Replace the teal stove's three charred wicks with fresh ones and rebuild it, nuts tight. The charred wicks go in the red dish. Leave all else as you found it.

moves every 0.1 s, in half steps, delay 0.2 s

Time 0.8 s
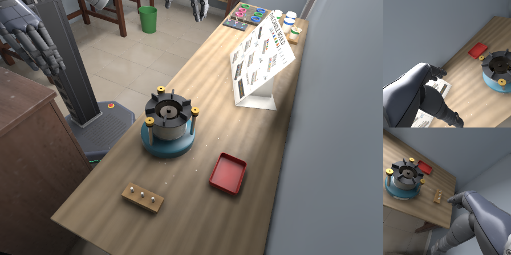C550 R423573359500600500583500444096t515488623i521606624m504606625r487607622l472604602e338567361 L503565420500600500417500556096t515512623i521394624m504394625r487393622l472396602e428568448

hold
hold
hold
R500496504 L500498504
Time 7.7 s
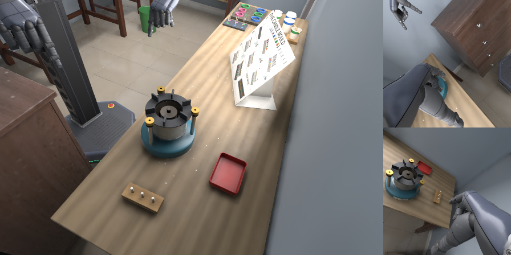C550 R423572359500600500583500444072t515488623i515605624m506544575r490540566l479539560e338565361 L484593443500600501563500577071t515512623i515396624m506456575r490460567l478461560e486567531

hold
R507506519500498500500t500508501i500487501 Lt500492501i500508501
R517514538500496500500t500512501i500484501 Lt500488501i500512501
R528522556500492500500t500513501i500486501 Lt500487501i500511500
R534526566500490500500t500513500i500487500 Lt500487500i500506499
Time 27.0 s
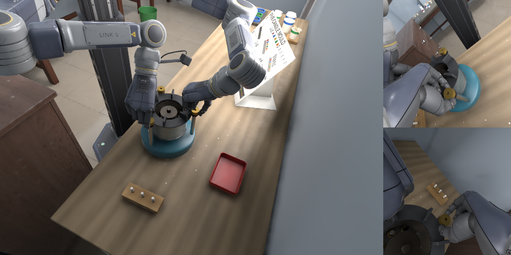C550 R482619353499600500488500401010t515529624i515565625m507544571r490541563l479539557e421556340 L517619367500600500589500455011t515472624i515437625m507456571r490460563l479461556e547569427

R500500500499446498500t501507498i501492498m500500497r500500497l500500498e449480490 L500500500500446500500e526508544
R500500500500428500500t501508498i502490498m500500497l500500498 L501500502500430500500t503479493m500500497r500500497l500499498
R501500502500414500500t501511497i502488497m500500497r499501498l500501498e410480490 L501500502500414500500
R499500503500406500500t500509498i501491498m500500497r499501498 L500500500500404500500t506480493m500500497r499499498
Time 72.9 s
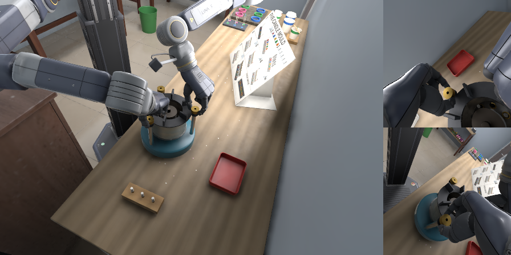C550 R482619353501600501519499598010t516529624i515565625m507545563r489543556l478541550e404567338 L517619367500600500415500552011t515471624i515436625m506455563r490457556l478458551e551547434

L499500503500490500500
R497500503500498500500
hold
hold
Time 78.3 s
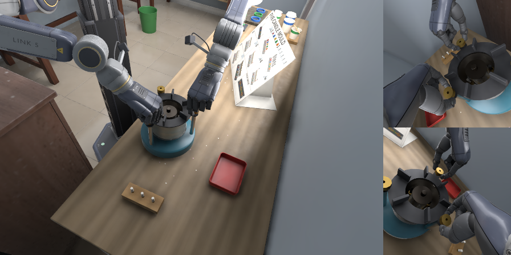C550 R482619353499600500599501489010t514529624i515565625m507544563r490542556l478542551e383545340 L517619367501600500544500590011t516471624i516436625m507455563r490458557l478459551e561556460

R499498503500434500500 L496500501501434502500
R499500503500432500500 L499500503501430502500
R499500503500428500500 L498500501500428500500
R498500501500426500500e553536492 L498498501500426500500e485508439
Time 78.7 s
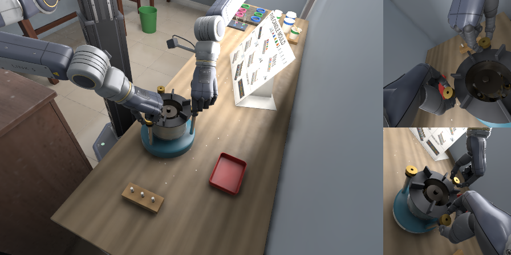C550 R482619353500600500593500537010t514529624i515565625m507544563r490543556l478542551e382557339 L517619367500600500497500600010t515471624i516436625m507455563r490457556l478458551e560548458

R498500501500424500500 L498498501502424499500
R499498503500434500500 L498500501502432499500e477504430
R499498503498450501500 L498500501500448500500
R498500501497468499500 L498498501499468498500
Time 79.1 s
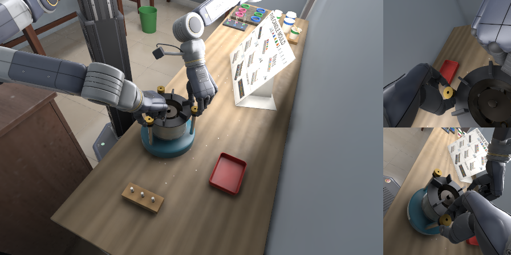C550 R482619353500600501560499580010t514529624i515565625m507544563r490543556l478542551e391566338 L517619367500600500446500584011t516471624i516436625m507455563r490457556l478458551e557549447

L496498501502486499500
R497498503500498500500 L498500501502496499500
L498500501
R498500501
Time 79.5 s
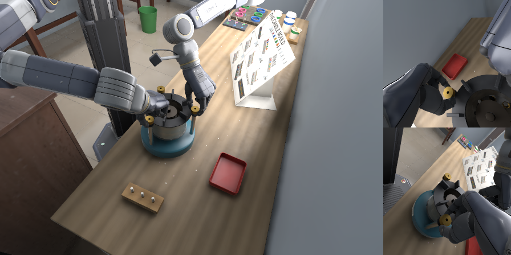C550 R482619353501600500543500590010t514529624i515565625m507544563r490543556l478542551e398567337 L517619367500600500430500572011t515471624i516436625m507455563r490457556l478458551e555549439

hold
R498498501 L498498501
R498494501t504520494m500501500e504488499 L498494501
R498490501e504488499 L498488501t504478493
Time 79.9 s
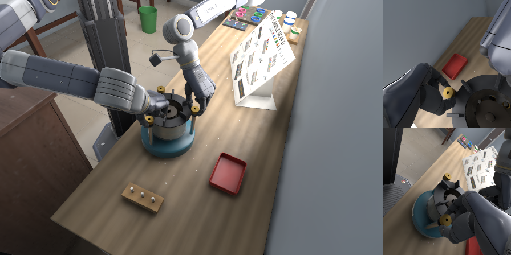C550 R482619353500600500543500590010t514529624i515565625m507544563r490543556l478542551e398567337 L517619367500600500430500572011t516471624i516436625m507455563r490457556l478458551e554550439

R499486503 L499486503
R499486503 L499488503
hold
hold
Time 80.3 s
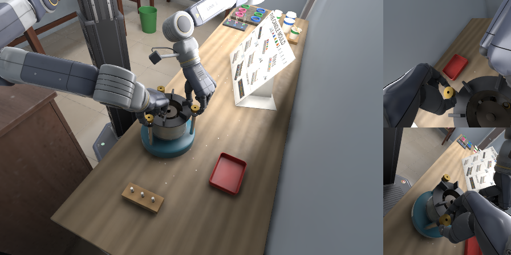C550 R482617353500600500543500590011t516529624i515565625m507545563r490543556l478542551e398565337 L517617367500600500430500572011t518471624i516436625m507455563r490457556l478458551e554549439

hold
R498498501 L499502503
L499504503
L499506503t500478493
L499508503
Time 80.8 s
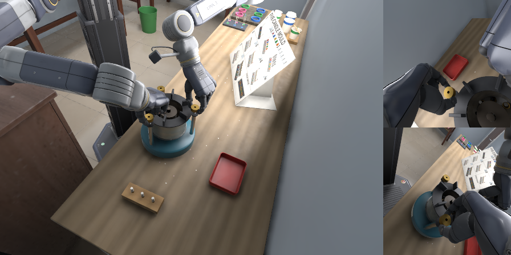C550 R482616353500600500543500590011t516529624i515565625m507545563r490543556l478542551e398565337 L517617367500600500430500572011t518471625i516436625m507455563r490457556l478458551e554549439

L499508503
L499510503
hold
hold
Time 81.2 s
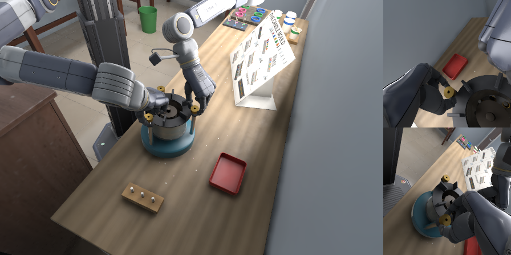C550 R482616353500600500543500590011t516529624i515565625m507545563r490543556l478542551e398565337 L517618367500600500430500571010t517471624i516436625m507455563r490457556l478458551e555550439

Rt501520494
hold
R499500503
R499502503
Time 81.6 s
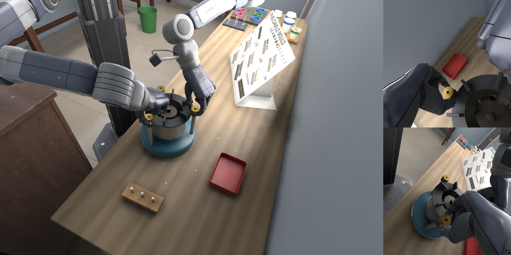C550 R482616353500600500543500590011t515529624i515565625m507545563r490543556l478542551e398565337 L517619367500600500430500571010t516471624i516436625m507455563r490457556l478458551e555550439

R499506503
R498508501
R498508501
R498506501
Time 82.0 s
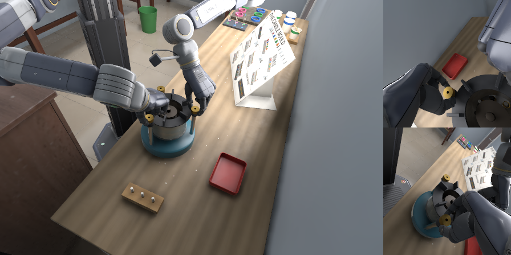C550 R482617354500600500543500590011t515529624i515565625m507545563r490543556l478542551e398565337 L517619367500600500430500571010t516471624i516436625m507455563r490457556l478458551e555550439

R498506501
hold
hold
R498500501500488500500 L498500501500488500500e492498486
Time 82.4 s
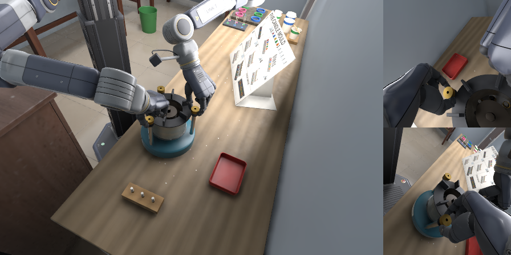C550 R482619353500600500543500590011t514529624i515565625m507545563r490543556l478542551e398567337 L517619367500600500430500571010t516471624i516436625m507455563r490457556l478458551e555550439

R498500501500474500500 L498500501500472500500
R498500501500460500500 L498500501500460500500
R496500501500454500500e550494502 L498502501500456500500e476510456
R497500503498458501500 L498502501500460500500
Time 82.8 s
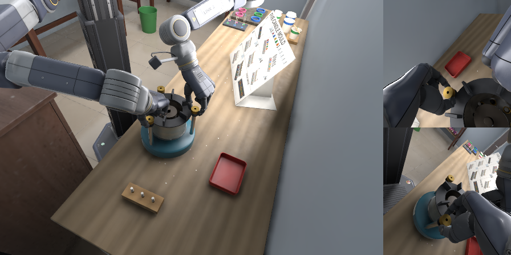C550 R482619353501600500531500595011t515529624i515565625m507545563r490543556l478542551e401567337 L517619367500600500421500561011t515471624i516436625m507455563r490457556l478458551e553550436

R497500503498468501500 L499500503500468500500t507478493i502521493
R496500501500482500500 L499500503500480500500t510479493i502520493
Rt498519494i504479493
L498500501t510481494i502519494
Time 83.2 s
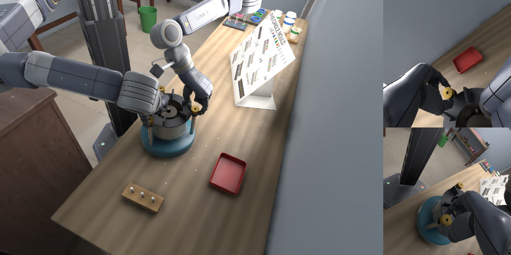C550 R482619353501600500504500600010t518530624i515565625m507545563r490543556l478542551e409566338 L517619367500600500408500538010t511471624i516435626m507455563r490457556l478458551e549552429

Rt497519494 Li501518494
Rt497515495i502484495 Lt507486496i501514496
Rt499505499i500495499 Lt502495499i502505499
Rt500499500i500501500 L500500500500502500500t499501500i501499500
R501500502500514500500t500498500i500502500 L500500500500514500500t500502500i501498500
R501500502500532500500t500497500i500503500e475500497 L498500501500530500500t500503500i500497500e514488525
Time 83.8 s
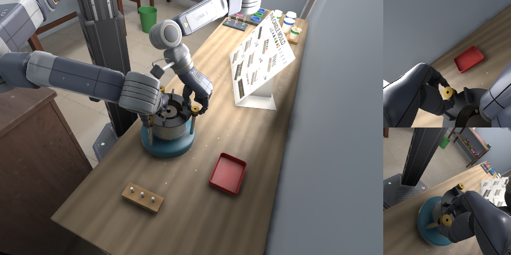C550 R482619353500600500503500600011t518529624i515565625m507545563r490543556l478542551e410566338 L517619367500600500407500537011t513471624i515435626m507455563r490457556l478458551e549552428

R499500503500550500500t500496500i500504500 L499498503500550500500t500503500i500496500
R496498501500566500500t500497500 L501498502500566500500t502504500i500496500m500501505r500502504l501502504
R499498503500580500500t499498500i500501500m500499503r500499502l500499501e423498500 L499498503500582500500i499498500m500501506r500501503l500501503e534492575
R499498503500592500500t498499500m500498506r500498506l501497503 L499498503500592500500m499500506r500502506l501502505e534490588
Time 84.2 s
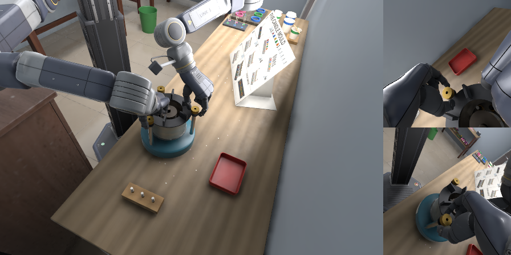C550 R482619353500600500525500597017t518526624i515569626m507545563r490543556l478542551e404566337 L517619367500600500418500557017t512475624i516431626m507455563r490457556l478458551e552551434

R499498503500594500500t498499500m499498507r500499505l501499504 L500500504498594501500t501500500m499500506r500501504l500501503e528492588
R499498503499590498500t498499500m499500506r500499503l500500505 L500500504498592501500m500501504r500500504l500500503e514480570
R499498503499580498500i500501500m500500505r500500502l500499505 L501498502498580501500m500501503r500500502l500500503
R499498503501570497500m500500502r500500502e480436508 L502498499498568501500m500500502r500500502l501500502
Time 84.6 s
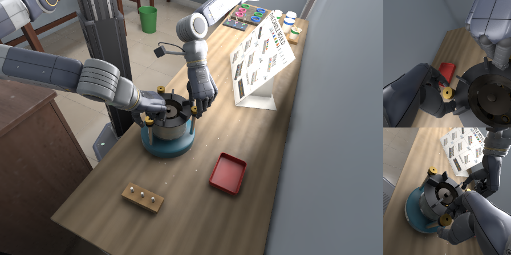C550 R482619353499600500579501561018t516524624i515570626m507543569r490541561l478540553e387563338 L517619367500600501470499595020t514478624i515429626m506456570r490459562l478460556e559548451

R500500500502564499500m500500502r500500502l501499503e501414508 L500498500499562503500r500500502
R501500502500560500500r500500502 L500498500498560501500r500500502l501500501
R500498504500558500500r500500502e514464503 L500498500500558500500r500501501e509582507
R500500504502560499500r500500502e506532493 L499500503500562500500l500501501e502598495
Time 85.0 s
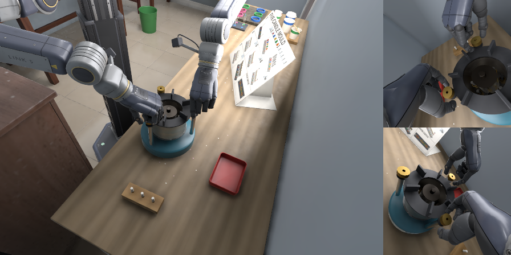C550 R482619353500600500599500510019t515523624i515571626m506543573r490541563l478539559e382548340 L517619367500600500524500597019t514477624i515429626m506457574r490459565l479460558e560548459

R500500500502568499500e519550488 L499500503500570500500
R499498498500578500500 L498500501499578498500
R500498500498588501500 L498500501499588498500
R501498502497590499500 L499500503500590500500e479518424
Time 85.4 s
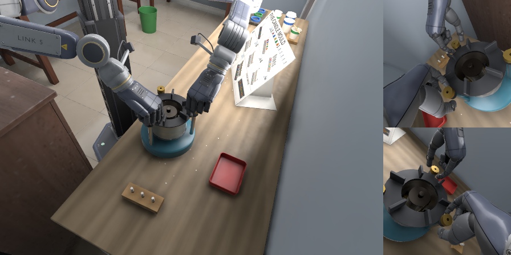C550 R482619354499600501594501465019t515523624i515571626m506543574r490540565l479539560e384548339 L517619367500600500565500576020t514477624i515429626m506456574r490460566l479461560e561564458

R501498502497582499500e588510495 L499498503500582500500
R500498500500570500500 L498498501499568498500
R498498501501552502500 L497498503499552498500
R497500503501534502500e540502504 L497500503500534500500
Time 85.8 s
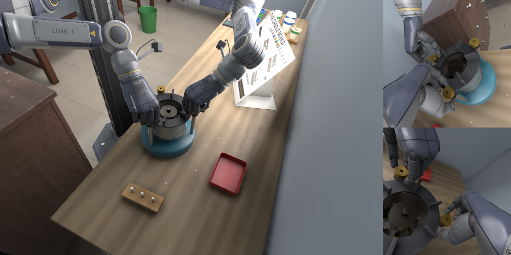C550 R482619353501600500554499416019t515523624i515571626m506543574r490540566l479539560e400552337 L517619367500600500598500522020t514477624i515429626m506456574r490460566l479461560e557569445

R497500503498516501500
hold
hold
hold
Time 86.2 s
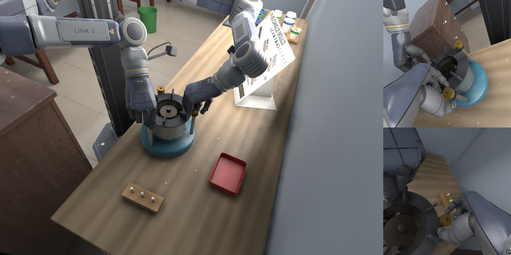C550 R482619353500600500529500404019t515523624i515571626m506543574r490540566l479539560e409553338 L517619367499600500600501495020t514477624i515429626m506456574r490460566l479461560e554569438

Rt500505500i500495500 Lt501495500i500506500
hold
Rt500505500i500495500 Lt500495500i500507500
Rt500504500i500495500 Lt500496500i500502499
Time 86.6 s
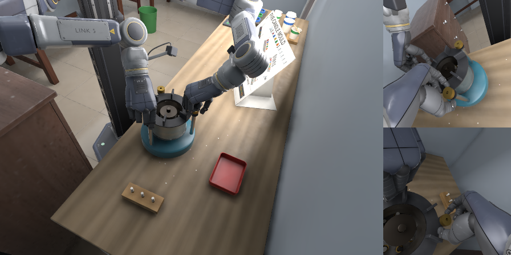C550 R482619353500600499529499404016t515525624i516569626m506543574r490540566l479539560e410553338 L517619367500600500600500495015t515475624i515432626m506456574r490460566l479461560e554569438

Rt500506498i500493498l500500499 Lt501494499i501508498l500500499
Rt501514496i502485495m500500497r500500497l500500498 Lt501486496i502516495m500500497r500500497l501500498
Rt501520493i503479492l501500497 Lt502479493i503523492l501500497
Ri503480493m500500497r500500497 Lm500500497r500500497
R499498503500492500500t501518494i503482494m500500497r500500497l501501497 L499498503500494500500t502479493i504522492m500500497r500500497l501499497
R501498502500478500500t501511497i502489497m500500497 L499498503500478500500m500500497r500500497
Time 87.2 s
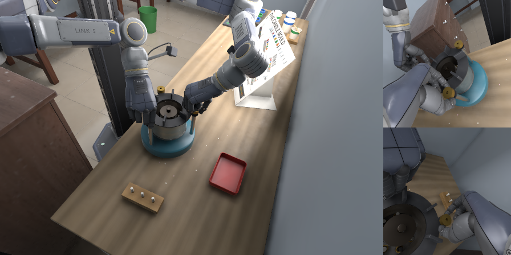C550 R482619353500600499529499404010t515529624i515565625m506543572r490540563l479539558e410553338 L517619367500600500600500495011t515471624i515435625m506456572r490460564l479461558e554569438

R501498502502458499500t501508498i502491498m500500497r500500497l500500498 L499498503500458500500m500500497r500500497l500500498
R499498503502440499500i501491498m500500497r500500497l500500498e430490497 L499498503500440500500m500500497r500500497l500500498e521500554
R499498503500426500500t499509498m500500497l500500498 L499498503499426498500
R498498501500420500500m500500497r499501498l500501498e414490506 L501498502499418498500t506480493m500500497r500499498l500499498e519486564
